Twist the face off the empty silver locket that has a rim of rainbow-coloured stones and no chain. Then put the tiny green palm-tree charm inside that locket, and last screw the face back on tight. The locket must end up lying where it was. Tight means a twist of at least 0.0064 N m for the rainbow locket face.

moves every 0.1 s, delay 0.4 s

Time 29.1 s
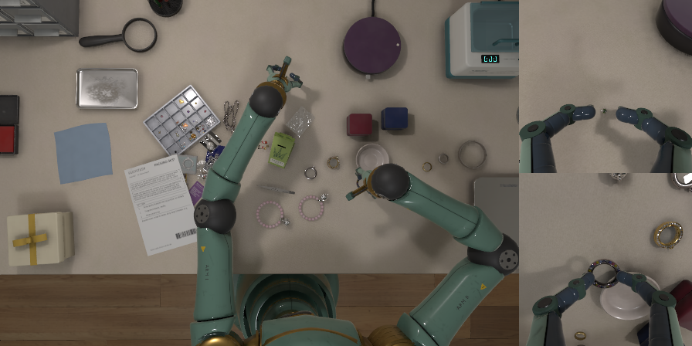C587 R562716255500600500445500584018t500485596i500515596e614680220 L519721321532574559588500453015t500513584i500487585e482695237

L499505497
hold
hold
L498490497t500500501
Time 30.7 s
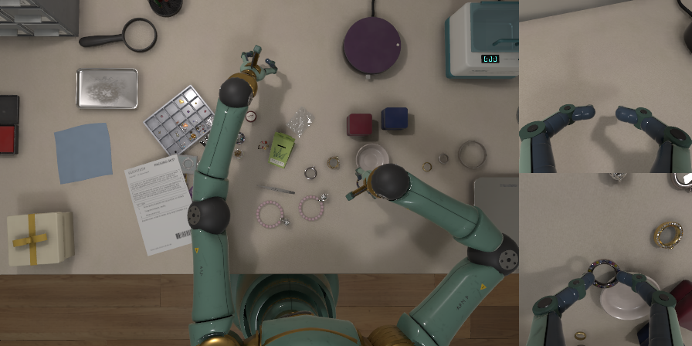C587 R562716255500600500445500584018t500485596i500515596e614680220 L503715328533565569590500457015t500513585i500487585e476693237

hold
hold
hold
hold
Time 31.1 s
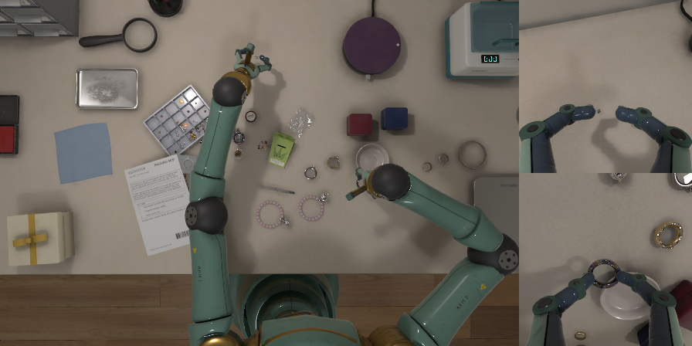C587 R562716255500600500445500584018t500485596i500515596e614680220 L501714329533563570591500458015t500513585i500487585e475693236

R500498499
Re499503502 L500498497e498500501
Re499506502 Le496504502
Re499508503 Le497508503
R499497499e499509504 Le497510503
Re499511504 L499497497e497511504
Re499512505 L499497498e497512505
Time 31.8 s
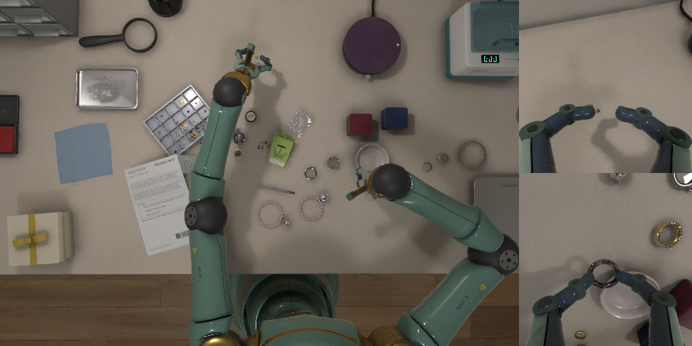C587 R562716255500600500445500584018t500485596i500515596e614681220 L502714329533563570591500458015t500513585i500487585e474694237

Re499513505 Le498513505
Re498513505 Le498513505
R500499499e498512505 Le499511504
Re498511505 L499499498e500509504
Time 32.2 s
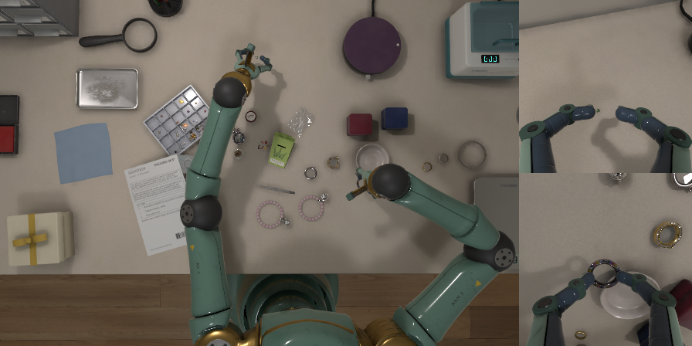C587 R562716255500600500445500584018t500485596i500515596e614686221 L501713329533563570591500458015t500513585i500487585e471699238

R499500499e498510504 L500500498e501508503
Re498508504 Le501507503
R499500499 L500500498
hold
